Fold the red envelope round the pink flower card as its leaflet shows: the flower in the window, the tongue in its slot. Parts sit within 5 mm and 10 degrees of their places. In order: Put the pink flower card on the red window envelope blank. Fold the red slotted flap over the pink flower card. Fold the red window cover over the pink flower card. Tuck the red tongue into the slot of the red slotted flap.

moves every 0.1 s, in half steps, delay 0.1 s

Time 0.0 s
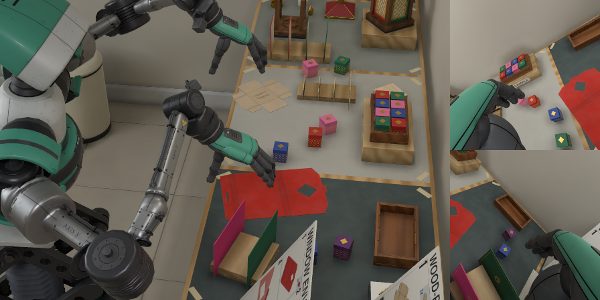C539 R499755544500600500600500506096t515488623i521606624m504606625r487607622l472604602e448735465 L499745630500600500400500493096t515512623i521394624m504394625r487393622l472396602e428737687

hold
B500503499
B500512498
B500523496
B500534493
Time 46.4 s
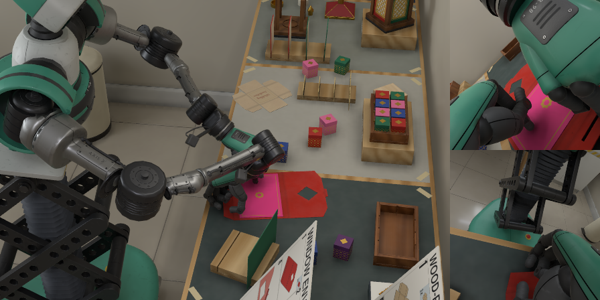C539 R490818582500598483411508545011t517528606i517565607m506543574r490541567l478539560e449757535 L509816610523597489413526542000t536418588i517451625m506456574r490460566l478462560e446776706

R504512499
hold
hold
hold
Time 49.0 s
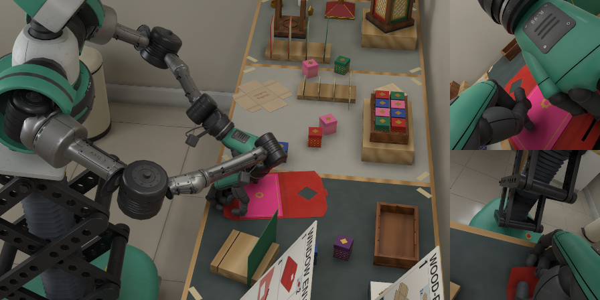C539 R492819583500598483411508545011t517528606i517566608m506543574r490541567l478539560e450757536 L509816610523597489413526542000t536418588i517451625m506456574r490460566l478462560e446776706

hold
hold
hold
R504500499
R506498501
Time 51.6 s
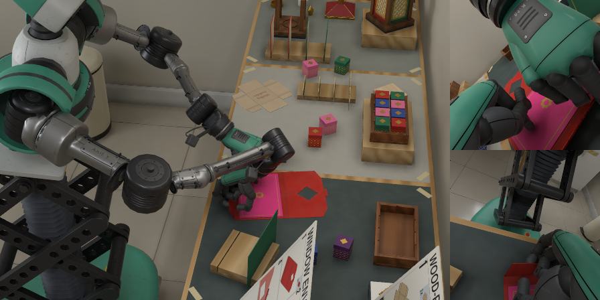C539 R496816583500599483411508545007t517533606i517567608m506543574r490541567l478539560e452756539 L509816610523597489413526542000t536418588i517451625m506456574r490460566l478462560e446776706

Rt500501500
Rt500501500
Rt500501500
Rt500501500
Rt500498500i500498499r500500499
Rt501501498i501494497m500500498r500500498l501500498
Rt501505497i502491496m500500497r500500497l501500497
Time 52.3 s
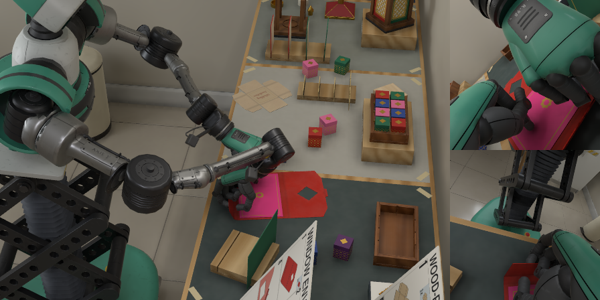C539 R496817583500599483411508545006t517534606i517567608m506543574r490541566l478539560e452756539 L509816610523597489413526542000t536418588i517451625m506456574r490460566l478462560e446776706

Rt501508495i502489495m500500497r500500497
Rt501506497m500500497r500500497l501500497
Rt500505498i501492497m500500497r500500497
Rt500503500m500500497r500500497l500500498
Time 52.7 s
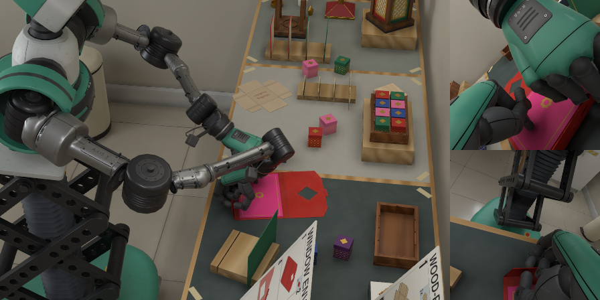C539 R496817583500599483411508545000t518541602i518560606m506543570r490540562l479539556e452756539 L509816610523597488413526542000t536418588i517451625m506456574r490460566l478462560e446776706

Ri501493498m500500497r500500497l500500498
Rt501503499m500500497l500500498
Rt501504499i502492497m500500497r500501497l500501498
Rt501505498i502491496m500500497l500501498
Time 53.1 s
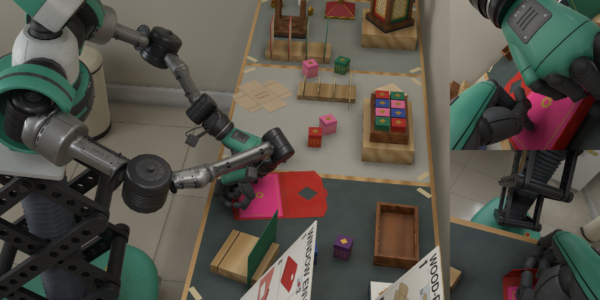C539 R496816583500598483411508545000t518542603i518559606m506543566r491540559l479539553e452756539 L509816610523597488413526542000t536418588i517451625m506456574r490460566l478462560e446776706

Rm500501498
Rt501506498i501491496r499501498l500501499
Rm500501499l500501499
Ri501490495r499501499
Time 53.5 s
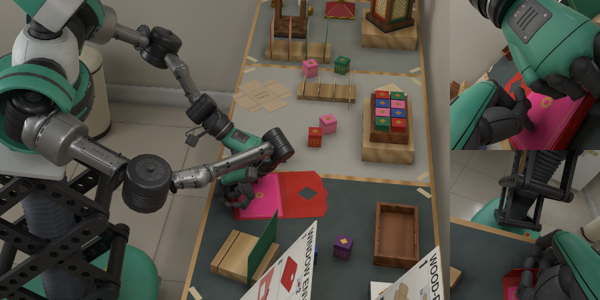C539 R496816583500598483411508545000t518543603i519559607m506544563r490542557l479541552e452756539 L509816610523597489413526542000t536418588i517451625m506456574r490460566l478462560e446776706

Rr500502499
R506504499501500504500
R510506498501500514500
R512506499499500525500
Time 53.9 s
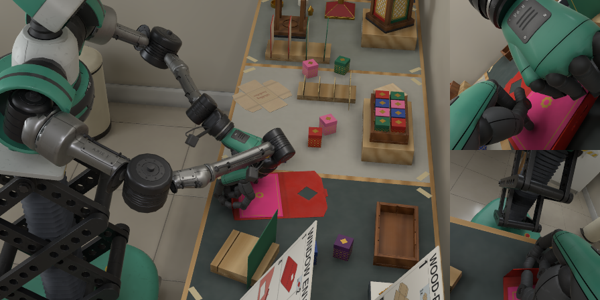C539 R496816583498599483411506545000t517543603i519559607m506545563r490543556l478541551e452756540 L509816610523597489413526542000t536418588i517451625m506456574r490460566l478462560e446776706

R514510499499502531500e527498570
R510510500499500531500e527490578
R509504502499500525500e523478571
R508498500499500515500e519472551
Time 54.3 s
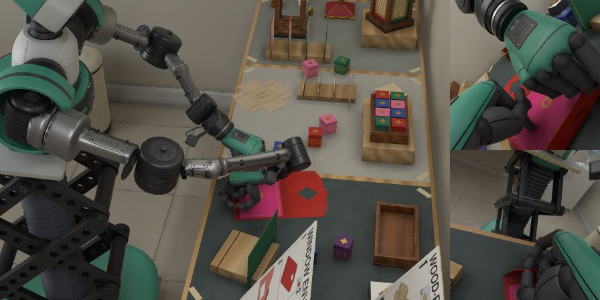C539 R496817583477596482411487544000t517543603i519559607m506545563r490543556l478541551e457755553 L509816610523597489413526542000t536418588i517451625m506456574r490460566l478462560e446776706

R510496498499502506500e510480527
Re504492511
hold
Rt503506497
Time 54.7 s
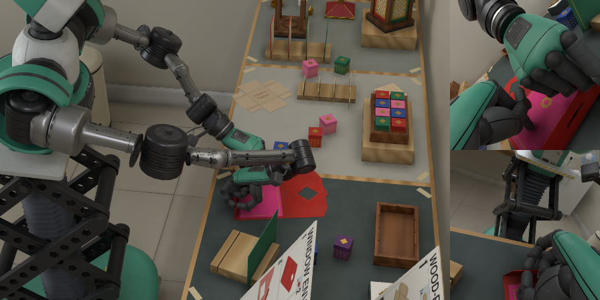C539 R497816583472594482412483545000t517543604i519558608m506545563r490543556l478541551e460752560 L509816610523597489413526542000t536418588i517451625m506456574r490460566l478462560e446776706

R504500499
R504500501500500502500
R510496500499500504500e507486533
R510500500499500506500e509482551
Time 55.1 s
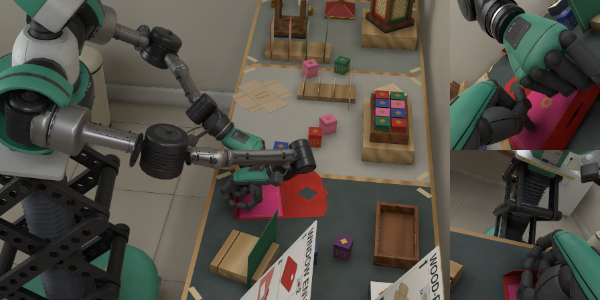C539 R497816583471594482412482545000t517543604i519558608m506545563r490543556l478541551e460752560 L509816610523597489413526542000t536418588i517451625m506456574r490460566l478462560e446776706

R514498499e506486558
R518494500502502498500e502494549
R518492500e500498529
hold
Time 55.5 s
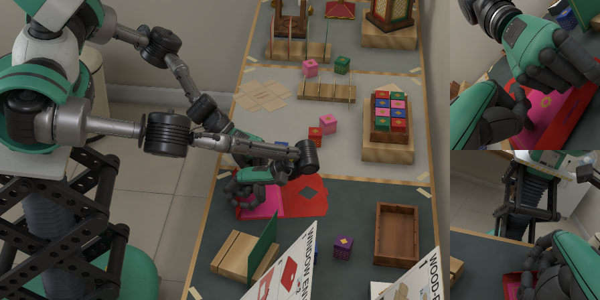C539 R499815583470594482413481545000t517543604i519559608m506545563r490543556l478541551e461749571 L509816610523597489413526542000t536418588i517450625m506456574r490460566l478462560e446776706

hold
Rt504507496
hold
hold
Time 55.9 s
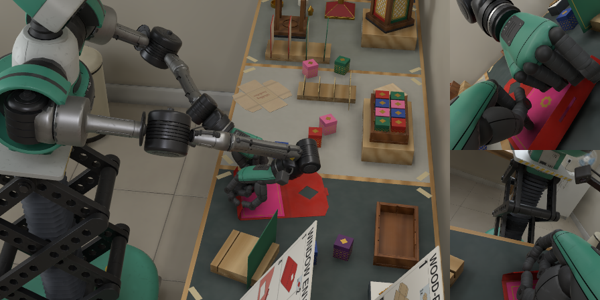C539 R499815583471594482413481545000t517543604i519559608m506545563r490543556l478541551e461749572 L509816610524597489413526542000t536418588i517450625m506456574r490460566l478462560e446776706

hold
hold
R507500503
hold
hold
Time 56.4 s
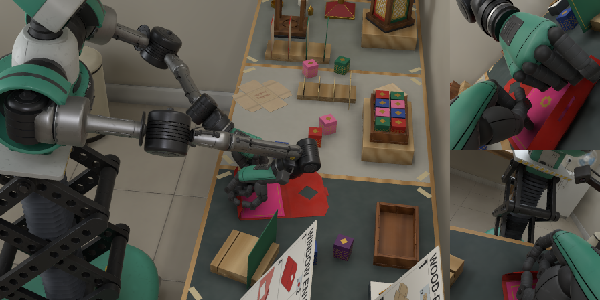C539 R500814583471594482413481545000t517543604i519559608m506545563r490543556l478541551e461749572 L509816610524597489413526542000t536418588i517450625m506456574r490460566l478462560e446776706

R504502501
hold
Rt504506497i501492496
Rt501502499i500497499
R502502502t500499500i500501500
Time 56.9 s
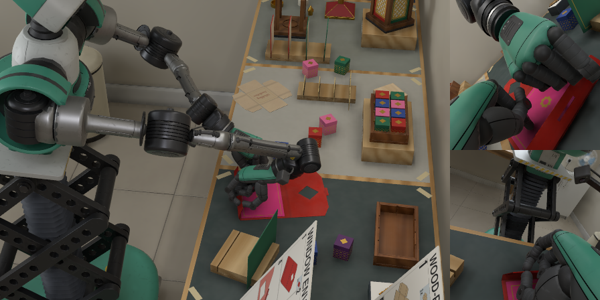C539 R500814583471594482413481545000t517543604i519559608m506545563r490543556l478541551e461750573 L509816610524597489413526542000t536418588i517450625m506456574r490460566l478462560e446776706

R500502500t500498500
R498500500t500498500i500502500
R496494501t500497500i500503500
R496486499t500492501i499506500m500500502r500499501l500499501
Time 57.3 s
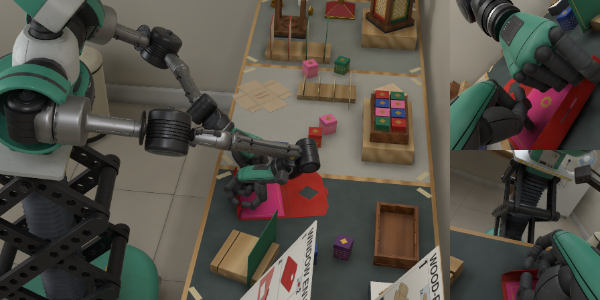C539 R499814583471594482413482545000t517541605i519561609m506545563r490543556l478541551e461747571 L509816610523597489413526542000t536418588i517450625m506456574r490460566l478462560e446776706

R499480494t500489502i498507499m500499506r500499502l501498503
R502474489500502500500r500498506l501498505
R507466486498506498500t500494501i499501499m500500506r500499504
R513462485498514498500i500498500m500500506r500499507
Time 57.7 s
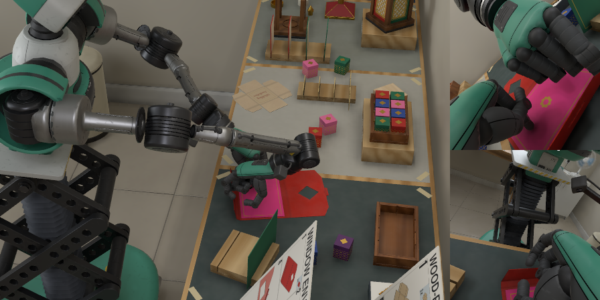C539 R499809581471594482413482546011t517530606i517568608m506544568r490541560l479539555e462741566 L509816610523597489413526542000t536418588i517450625m506456574r490460566l478462560e446776706

R519470486498524498500r500499505l500500502e495498475
R524482489497532497500r500499503e497508476
R527490490497536495500r500500502l500500502e497510478
R527492494495536495500l500500502e496510480
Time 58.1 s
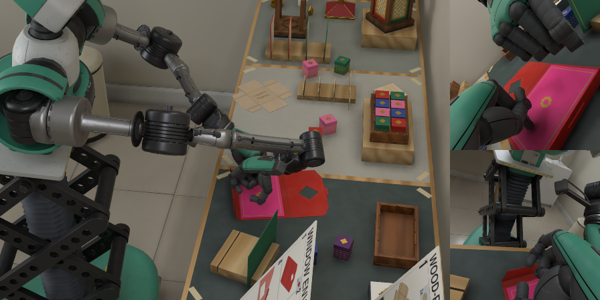C539 R503804579471594485423486562011t517528606i517566608m506544574r490540565l479539557e462739560 L509816610523597489413526542000t536418588i517450625m506456574r490460566l478462560e446776706

R527494492495536495500e495508478
R527496492495538495500e495506475
R529494492497538495500e494502471
R529494492497538495500m500500501e491496469
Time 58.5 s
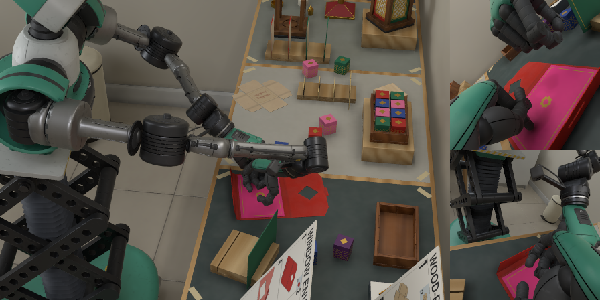C539 R508802578471595490443491581011t517528606i517566608m506544574r490541566l478539559e461741556 L509816610523597489413526542000t536418588i517450625m506456574r490460566l478462560e446776706

R527494494494536493500
R527492494494536493500
R527494494497538495500
R527494492497538495500
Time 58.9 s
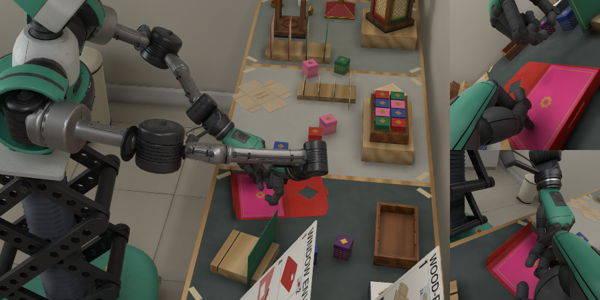C539 R514800577473596494467497594011t517528606i517566608m506544574r490541566l478539559e459739549 L509816610523597489413526542000t536418588i517450625m506456574r490460566l478462560e446776706

R529494494497536495500
R530494496496536493500
R531498501494538493500
R532502507495538495500
